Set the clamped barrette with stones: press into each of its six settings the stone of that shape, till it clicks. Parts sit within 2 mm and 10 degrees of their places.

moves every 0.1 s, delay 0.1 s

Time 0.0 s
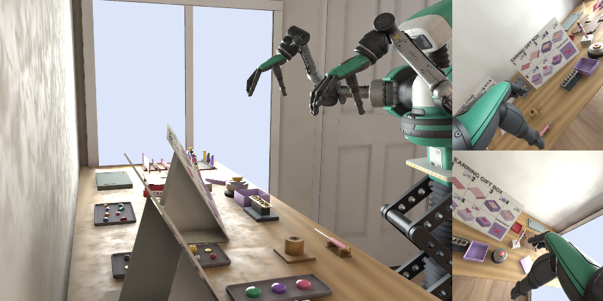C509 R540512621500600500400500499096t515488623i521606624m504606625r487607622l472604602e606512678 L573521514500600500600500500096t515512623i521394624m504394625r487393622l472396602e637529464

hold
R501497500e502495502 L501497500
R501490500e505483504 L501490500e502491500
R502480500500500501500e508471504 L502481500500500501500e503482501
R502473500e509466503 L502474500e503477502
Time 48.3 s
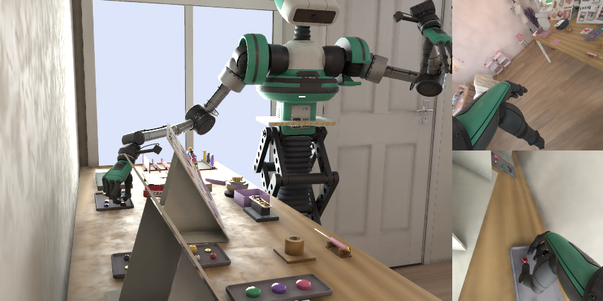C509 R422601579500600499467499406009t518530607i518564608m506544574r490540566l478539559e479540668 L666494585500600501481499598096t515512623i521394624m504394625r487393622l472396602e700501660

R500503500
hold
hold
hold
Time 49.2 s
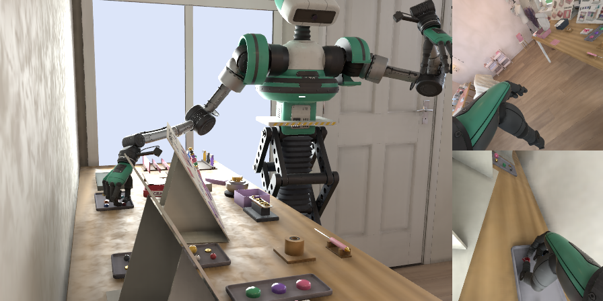C509 R422602579500600499467499406003t518534607i518560608m506544574r490540566l478539559e480540667 L666494585500600501481499598096t515512623i521394624m504394625r487393622l472396602e700501660

Rt500498499i500499499
Rt500501498i500498498m500500499r500500499l501500499
Rt500502498i500497498m500500497r500500497l501501497
Rt500504498i500496498
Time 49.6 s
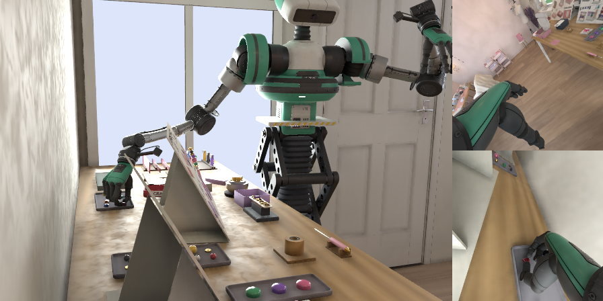C509 R422602579500600499467499406002t518533606i519557608m506544574r490540565l478539559e480540667 L666494585500600501481499598096t515512623i521394624m504394625r487393622l472396602e700501660

Rm500500497r500500497l501500497
Rt500503499m500500497r500500497l500500498
Rm500500497l500500498
Rm500500497r500501497l500501498
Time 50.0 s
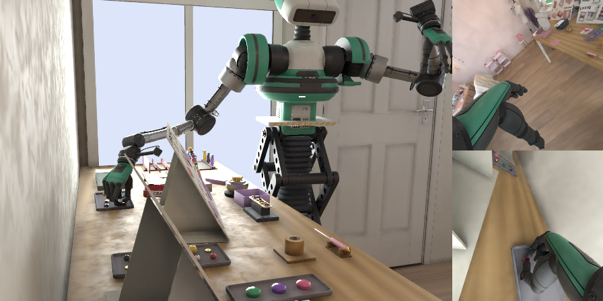C509 R422602579500600499467499406001t518534606i518557608m506544570r490540561l479539556e480540667 L666494585500600501481499598096t515512623i521394624m504394625r487393622l472396602e700501660

hold
Rm500500497r500501498l500501498
hold
hold
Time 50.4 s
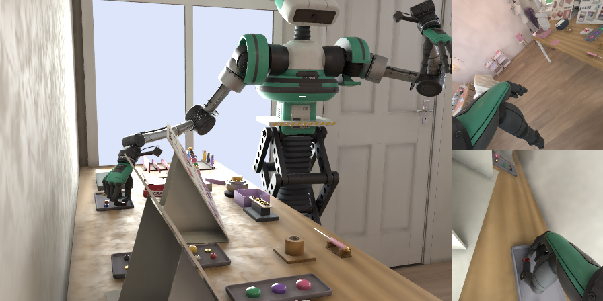C509 R422602579500600499467499406001t518534606i518557608m506544566r490541558l478541553e480540667 L666494585500600501481499598096t515512623i521394624m504394625r487393622l472396602e700501660

R499495499501499500500
R497488498501497500500
R494475495501493500500m500501500r500501499
R492463493501489500500
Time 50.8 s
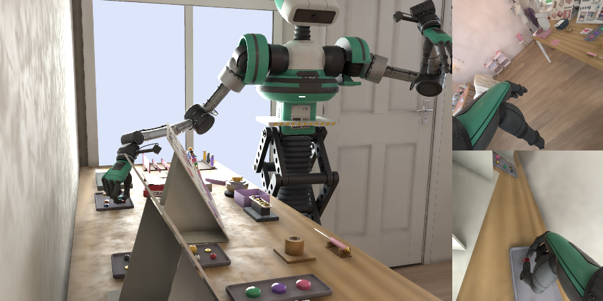C509 R421599578500600500469500405001t518534606i518557608m506544565r490541558l478541552e479539667 L666494585500600501481499598096t515512623i521394624m504394625r487393622l472396602e700501660

R492449489500484500500
R495441486500479500500
R499438483500474500500
R504438481500471500500
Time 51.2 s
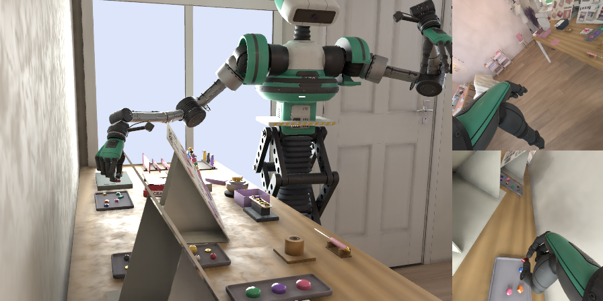C509 R419579574499600500493500400002t518534606i518557608m506545565r490542557l478541552e471532665 L666494585500600501481499598096t515512623i521394624m504394625r487393622l472396602e700501660

R509441481500469499500
R513444482500469499500
R517450483500469499500
R520453484500469499500
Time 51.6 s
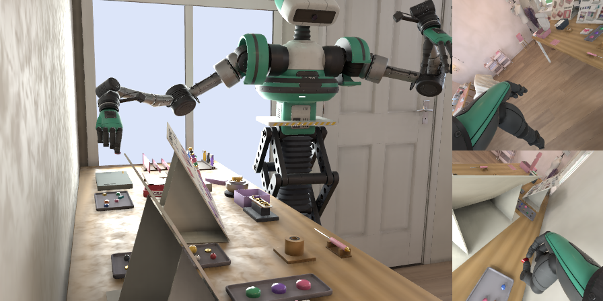C509 R422556567500600500535500406002t518534606i518557608m506545565r490542557l478541552e462520655 L666494585500600501481499598096t515512623i521394624m504394625r487393622l472396602e700501660

R523458485501469499500
R525461486501469500500
R528465487500469500500
R531468488500470499500
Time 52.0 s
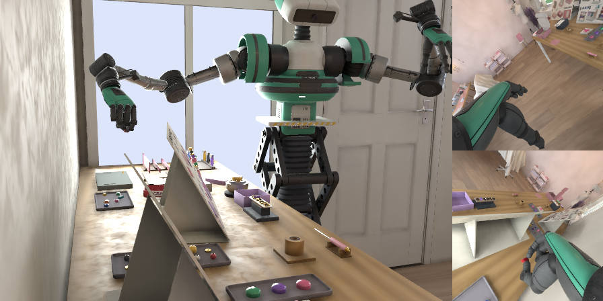C509 R432539561499600500571501430002t518534606i518557608m506545565r490542557l478541552e457508644 L666494585500600501480499598096t515512623i521394624m504394625r487393622l472396602e700501660

R533474490500470499500
R534478491500471499500
R537482493500471499500
R540485493500470499500e510496476
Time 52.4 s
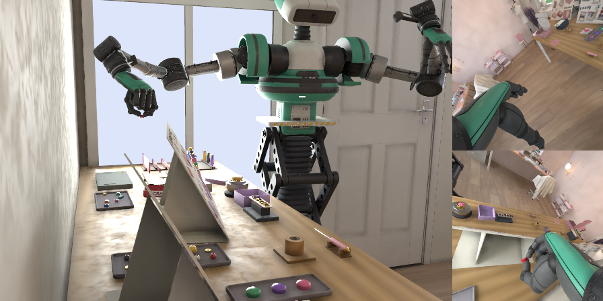C509 R445529557499600500594501465002t518534606i518557608m506545565r490542557l478541552e457497635 L666494585500600501480499598096t515512623i521394624m504394625r487393622l472396602e700501660

R545491493500469499500e510497478
R547494494500469499500e510497480
R549500496500469499500e509498483
R551504497500470499500e509499484
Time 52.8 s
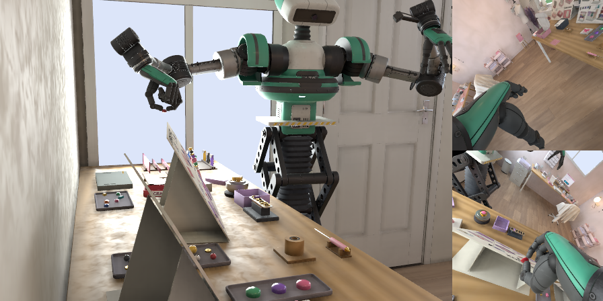C509 R463525554500600500600500508002t518534606i518557608m506545565r490542557l478541552e461495626 L666494585500600501481499598096t515512623i521394624m504394625r487393622l472396602e700501660

R553511499500470500500e509500484
R554516499500470500500e512504483
R555522499500470499500e515507480
R556527500501470499500e517506479
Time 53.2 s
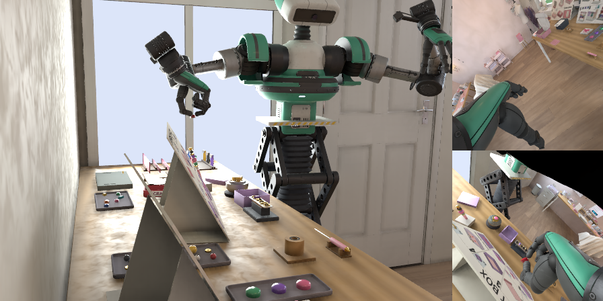C509 R485530553499600499588501548002t518534606i518557608m506545565r490542557l478541552e465496620 L666494585500600501481499598096t515512623i521394624m504394625r487393622l472396602e700500660

R556531500501470500500e519504478
R554534500500470500500e522506477
R552539499500471499500e526508477
R550542499500472499500e531511475
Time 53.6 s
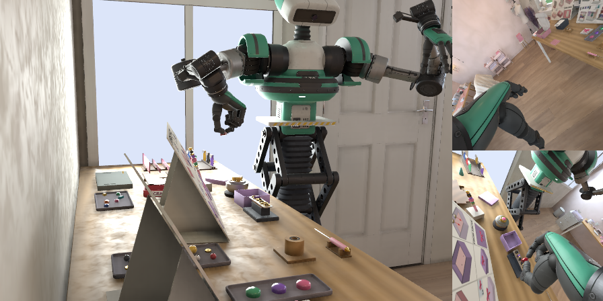C509 R507543553499600500560500580002t518534606i518557608m506545565r490542557l478541552e472498611 L666494585500600501480499598096t515512623i521394624m504394625r487393622l472396602e700501660

R547545498500473499500e534510476
R545548497500473500500e539513477
R540551495499474500500e543516479
R537552495499475500500e546518483
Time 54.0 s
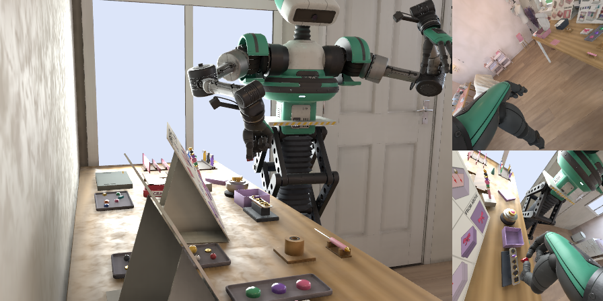C509 R526562552500600501525499597002t518534606i518557608m506545565r490542557l478541552e486502601 L666494585500600501480499598096t515512623i521394624m504394625r487393622l472396602e700500660

R528550495499480499500
R521546496499484500500
R511536497499490500500
R506525498499495500500
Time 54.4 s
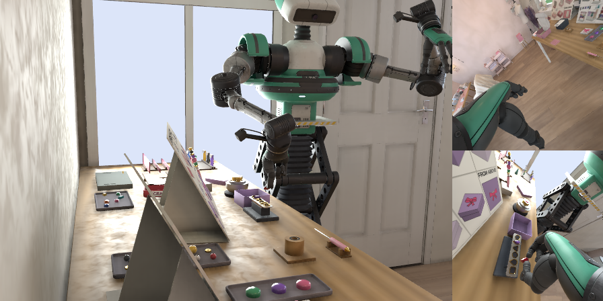C509 R537582550500600500498500600002t518534606i518557608m506545565r490542557l478541552e504510595 L666494585500600501481499598096t515512623i521394624m504394625r487393622l472396602e700500660

R501514499
R500508500500499500500i500497499
R499503500t500502499m500500501r500500501l501500501
R500501500m500499502r500500502l501500502
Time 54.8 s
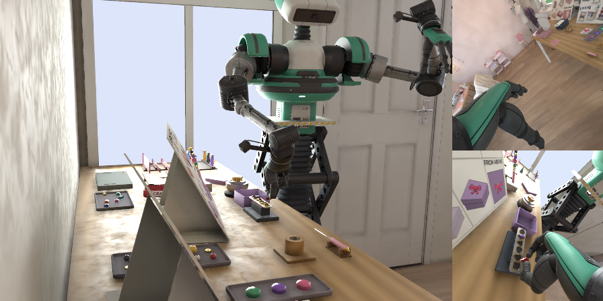C509 R537587549500600500495500600002t518534606i518557608m506545565r490542557l478541552e510512595 L666494585500600501481499598096t515512623i521394624m504394625r487393622l472396602e700500660

Rm500499503r500499502
hold
R500500500
hold
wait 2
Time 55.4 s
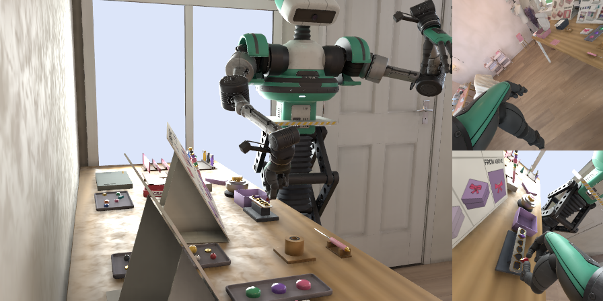C509 R537588549500600500495500600001t518534606i518557608m506543568r490541560l479541554e511512595 L666494585500600501480499598096t515512623i521394624m504394625r487393622l472396602e700500660

R499500501
R497501502499501500500
R496502502
R495502502499501500500
R495502502500501500500
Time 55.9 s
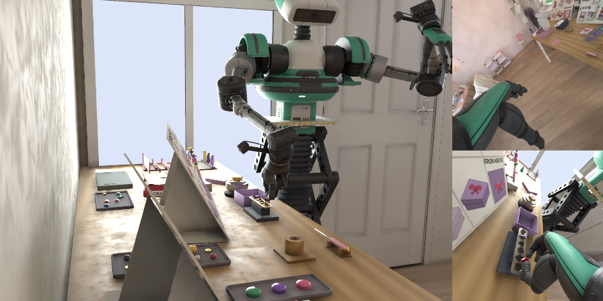C509 R536588550500600499496501600001t518534606i518557608m506543568r490541560l479541554e509513595 L666494585500600501481499598096t515512623i521394624m504394625r487393622l472396602e700500660

R495503502
R497502502500501500500
R497502502
R499502501
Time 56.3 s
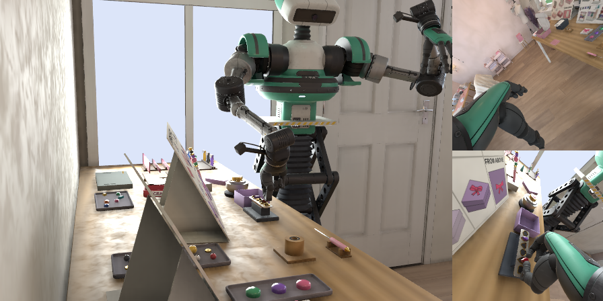C509 R535589551500600499497501600001t518534606i518557608m506543568r490541560l479541554e508513596 L666494585500600501481499598096t515512623i521394624m504394625r487393622l472396602e700500660

R499503500
R500503500
R500503500
R500503500
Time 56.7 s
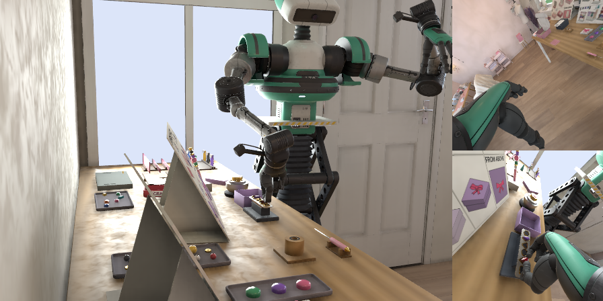C509 R534591551500600499498501600001t518534606i518557608m506543568r490541560l479541554e508513596 L666494585500600501481499598096t515512623i521394624m504394625r487393622l472396602e700500660

R500503500
R500503501
R500503501
R500504501
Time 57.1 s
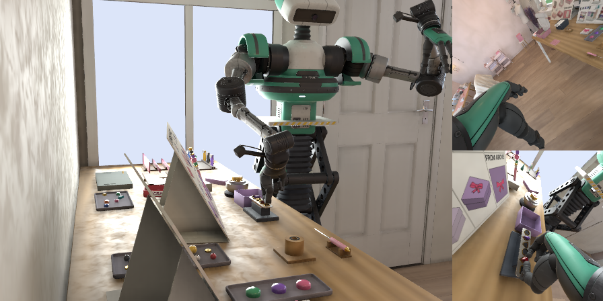C509 R534591551500600499498501600001t518534606i518557608m506543568r490541560l479541554e508514596 L666494585500600501481499598096t515512623i521394624m504394625r487393622l472396602e700500660

R500505500
Rt501503499m500501500
Ri501496498m500501499r500501499l500500499
R500500500m500501498
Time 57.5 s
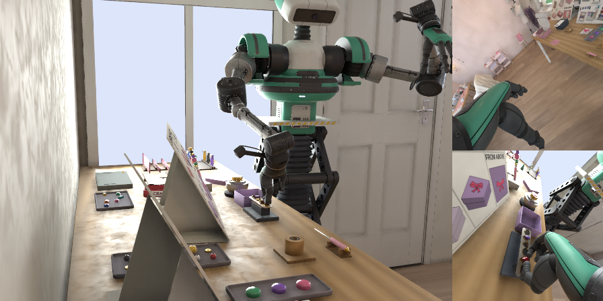C509 R534591551500600499498501600001t518534606i518557607m506544567r490541560l479541554e509514596 L666494585500600501481500598096t515512623i521394624m504394625r487393622l472396602e700500660

Rt500503499r500501498
R499500500t500504499m500500498l500500499
hold
hold
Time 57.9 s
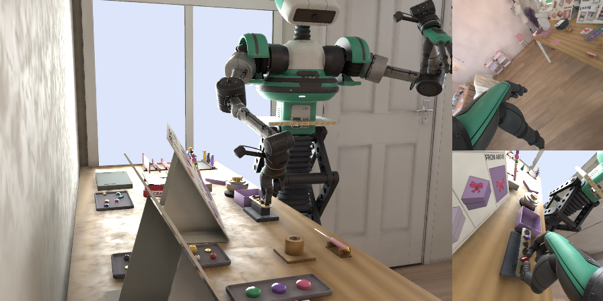C509 R534591551500600499498501600002t518534606i519557607m506545565r490542558l478541553e508514596 L666494585500600501480499598096t515512623i521394624m504394625r487393622l472396602e700500660

hold
Rt500502499i500497499
R499500501501500500500t500501500i500499500
Rt500499500i500501500
R500498500t500498500i500502500
R500493500t501497500i500503500
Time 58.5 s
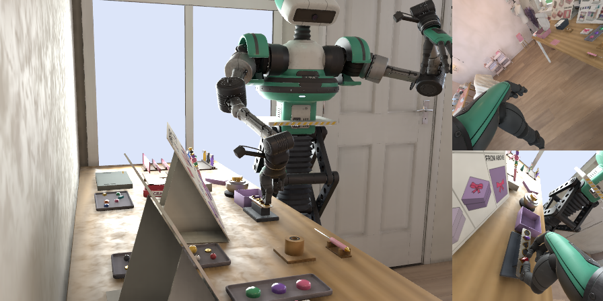C509 R534591551500600500498500600002t518533606i519557607m506544565r490542558l478541553e509514596 L666494585500600501480499598096t515512623i521394624m504394625r487393622l472396602e700500660

R499486501500501500500t500496500i499505500m500500501r500500501l500500501
R496474502500503500500t500498500i499505500m500499505r500498503l501498502
R492463502500507499500m500499507r500497504l501498503
R485451504500512499500i500502500m500500506r500497504l501498503
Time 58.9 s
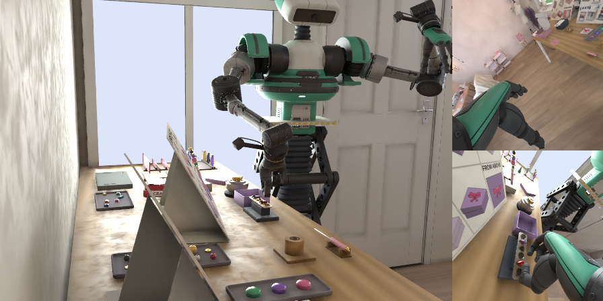C509 R533584551500600500500500600008t518530606i518563607m506544568r490541560l479540554e505512596 L666494585500600501481499598096t515512623i521394624m504394625r487393622l472396602e700500660

R477444507500518500500t500499500i500501500m500500502r500500502l500500502
R470442508500523500500m500500502r500500502l500500502e453478516
R464444509501526500500m500500502r500500502l500500502
R460448508501528500500m500500502r500500502
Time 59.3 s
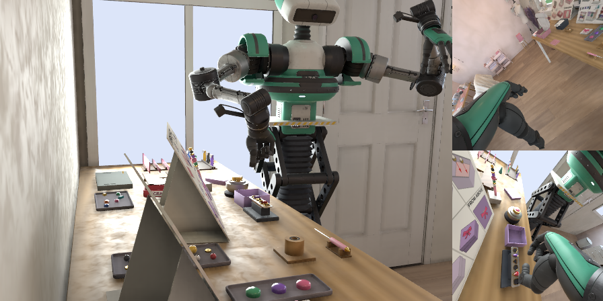C509 R524562554500600499526501597010t518529606i518564608m506543572r490539563l479539557e488505601 L666494585500600501481499598096t515512623i521394624m504394625r487393622l472396602e700500660

R456451508501530500500l500500502
R453456507501531499500m500500501r500501501
R450459507501531499500r500501501
R449464507501531500500
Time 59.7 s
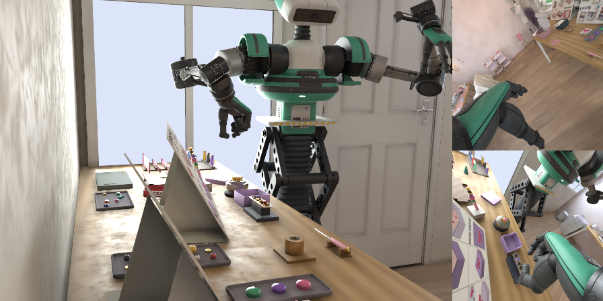C509 R506543557500600499563500578010t518529606i518564608m506543574r490540565l479538559e471497612 L666494585500600501481499598096t515512623i521394624m504394625r487393622l472396602e700500660

R448468506500531500500
R447473506500531500500
R447477505500531500500
R447482505501530500500
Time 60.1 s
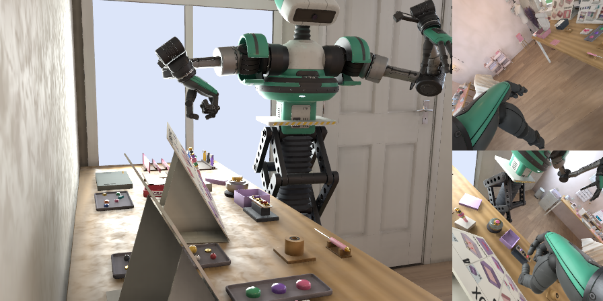C509 R485531560500600500590500544010t518529606i518564608m506543574r490540566l479539559e460489626 L666494585500600501481499598096t515512623i521394624m504394625r487393622l472396602e700500660

R446486505500530500500
R447491505500531500500
R448495506500531501500
R450500506500531501500
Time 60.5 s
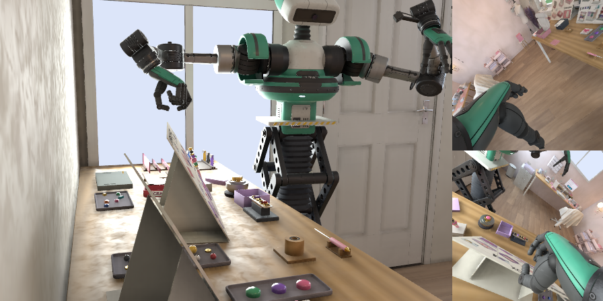C509 R463526562501600500600499502010t518529606i518564608m506543574r490540566l479539559e455482637 L666494585500600501481499598096t515512623i521394624m504394625r487393622l472396602e700500660

R451505507500530501500
R453510508500530500500e496490522
R455514508500531500500e496493519
R457519509499531500500
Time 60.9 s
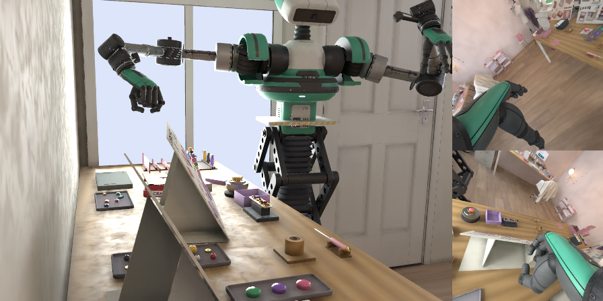C509 R444528565501600500592500460010t518529606i518564608m506543574r490540566l479539559e453477645 L666494585500600501481499598096t515512623i521394624m504394625r487393622l472396602e700500660

R460523510499531501500
R463528512500531501500
R466532514500531501500
R470536515500530501500
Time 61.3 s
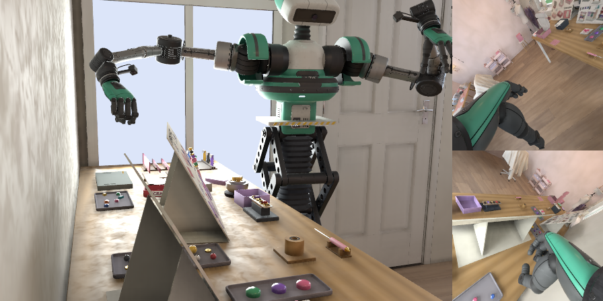C509 R428538569501600501566500425010t518529606i518564608m506543574r490540566l479539559e452474653 L666494585500600501481499598096t515512623i521394624m504394625r487393622l472396602e700500660

R473539516500530501500
R476543517499531500500e499504517
R479547519499531501500e499510520
R484552520499530501500e498516517
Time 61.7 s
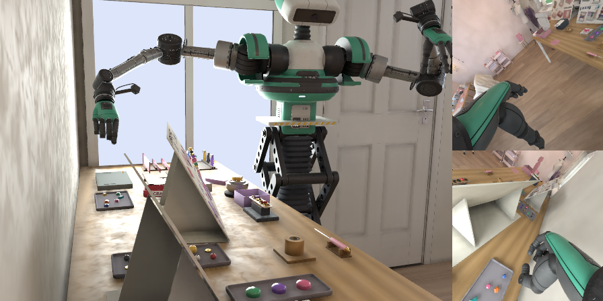C509 R416555576501600500528500404010t518529606i518564608m506543574r490540566l479539559e451473659 L666494585500600501481499598096t515512623i521394624m504394625r487393622l472396602e700500660

R487556521500530501500e499518514
R492560522500529500500e500519510
R496560521500527500500e500517503
R500556519500521501500e499517497
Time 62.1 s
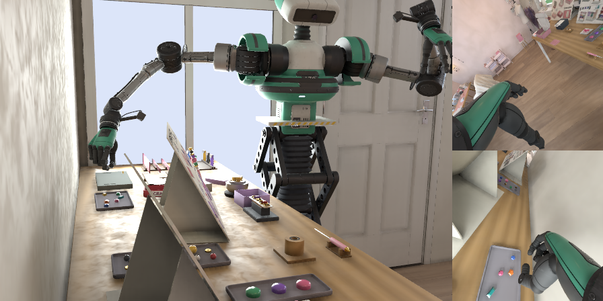C509 R411577585501600500486500401010t518529606i518564608m506543574r490540566l479539559e451480665 L666494585500600501481499598096t515512623i521394624m504394625r487393622l472396602e700501660

R503548514500516501500e500519495 Le500499500
R504537509500510501500
R504524505500505501500
R503513503
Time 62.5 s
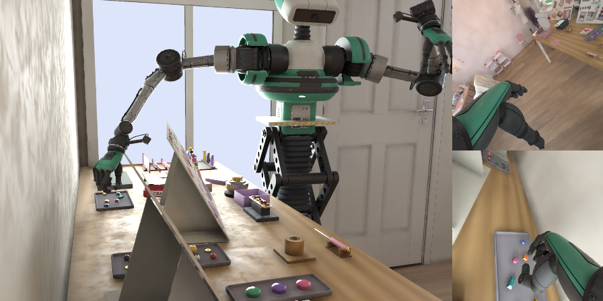C509 R412595590500600500466500406010t518529606i518564608m506543574r490540566l479539559e451488664 L666494585500600501481499598096t515512623i521394624m504394625r487393622l472396602e700500660

R502507502500501500500
R501503501
hold
R500500500
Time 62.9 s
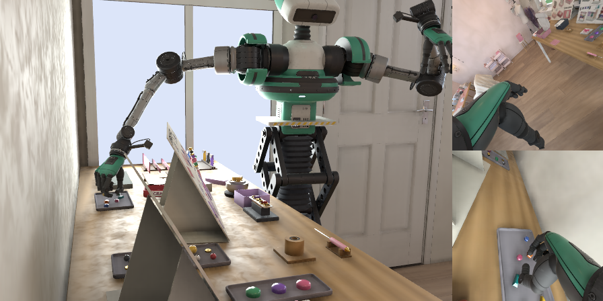C509 R412598591500600500465500406010t518529606i518564608m506543574r490540566l479539559e451490663 L666494585500600501480499598096t515512623i521394624m504394625r487393622l472396602e700500660

hold
R500500500
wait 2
R504501497499500500500
R507503495e499497491
R506503495
R503502498
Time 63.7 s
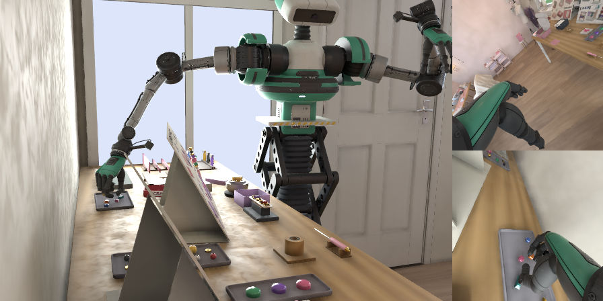C509 R414599590500600499465499406010t518529606i518564608m506543574r490540566l479539559e451490662 L666494585500600501481499598096t515512623i521394624m504394625r487393622l472396602e700500660

R501501499
hold
hold
hold
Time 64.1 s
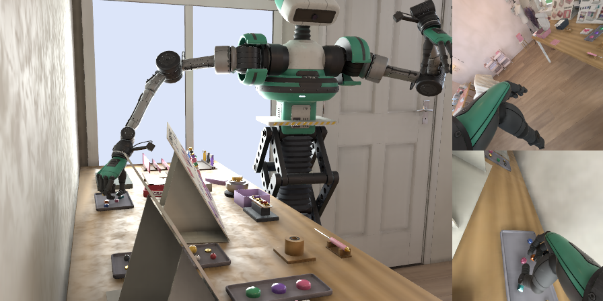C509 R414599589500600499465499406010t518529606i518564608m506543574r490540566l479539559e451490661 L666494585500600501481499598096t515512623i521394624m504394625r487393622l472396602e700500660

hold
R500499500
R500497500
R500494501
R499491501
R495491504
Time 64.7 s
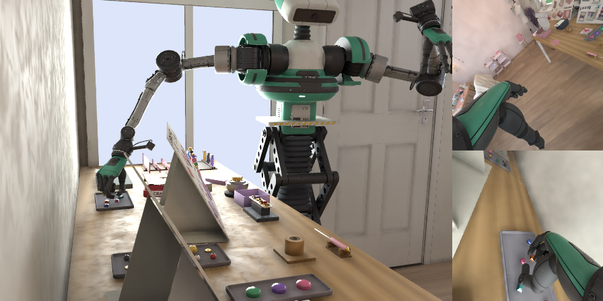C509 R414598589500600499465499406010t518529606i518564608m506543574r490540566l479539559e451489661 L666494585500600501480499598096t515512623i521394624m504394625r487393622l472396602e700500660

R490491506
R488494508e501501509
R490496507e501503509
R494499504e500505504
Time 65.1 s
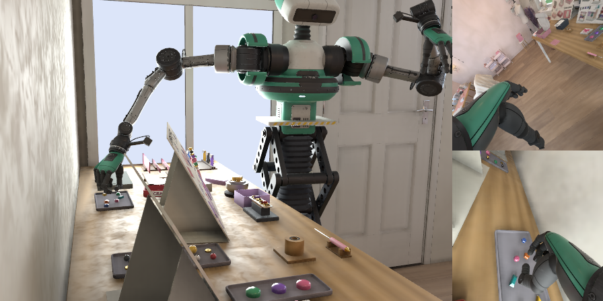C509 R411595591500600499465499406010t518529606i518564608m506543574r490540566l479539559e451487663 L666494585500600501480499598096t515512623i521394624m504394625r487393622l472396602e700500660

Re500501500
hold
hold
hold
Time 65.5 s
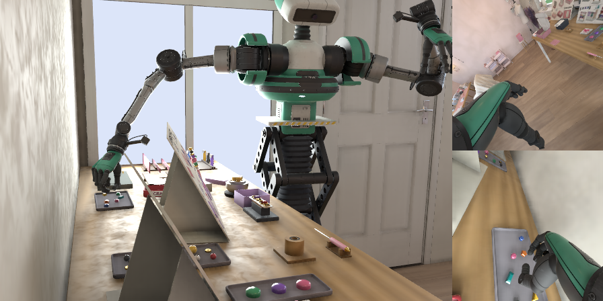C509 R410595592500600499465499406010t518529606i518564608m506543574r490540566l479539559e451488664 L666494585500600501481499598096t515512623i521394624m504394625r487393622l472396602e700500660

hold
Re500503502
Re501504505
Re502506509
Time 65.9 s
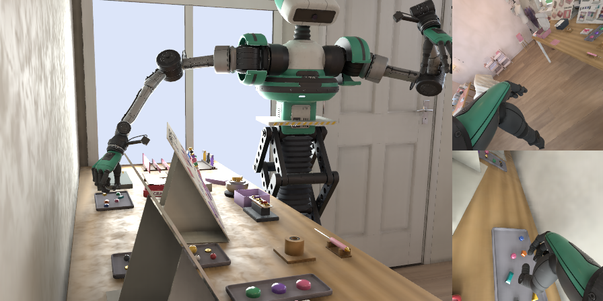C509 R410595592500600499465499406010t518529606i518564608m506543574r490540566l479539559e451488664 L666494585500600501480499598096t515512623i521394624m504394625r487393622l472396602e700500660

Re502506509
Re502509509
Re502511509
Re503514511
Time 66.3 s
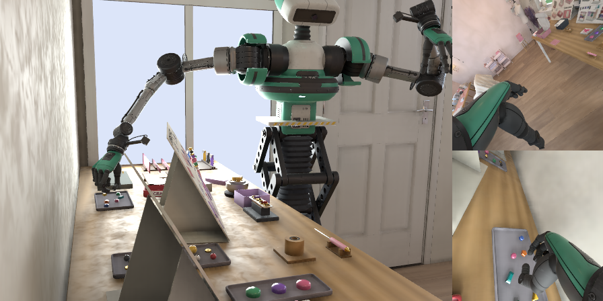C509 R410595592500600499465499406010t518529606i518564608m506543574r490540566l479539559e452491667 L666494585500600501480499598096t515512623i521394624m504394625r487393622l472396602e700500660

Re504515512
Re506517514
R504501498e504512508
R509504495e501503500
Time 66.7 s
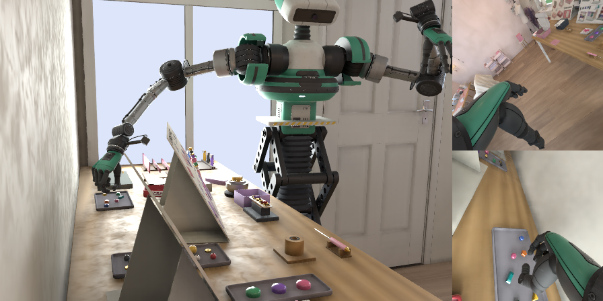C509 R410595592500600499465499406010t518529606i518564608m506543574r490540566l479539559e453497672 L666494585500600501481499598096t515512623i521394624m504394625r487393622l472396602e700500660

R511507493e500503497
R510509493e504513502
R506507495e511531511
R504508497500501500500e521548516
